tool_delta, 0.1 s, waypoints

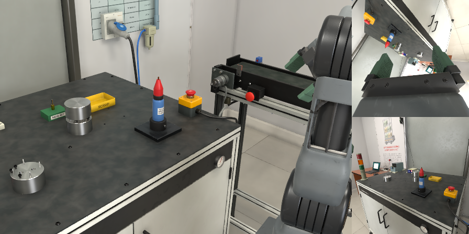R 324 347 923, -51 80 30, 15 43 -89, 94. Base. Camera 660, 1 44 90, 100 -3 0

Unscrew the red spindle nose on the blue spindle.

R481478533478500457500
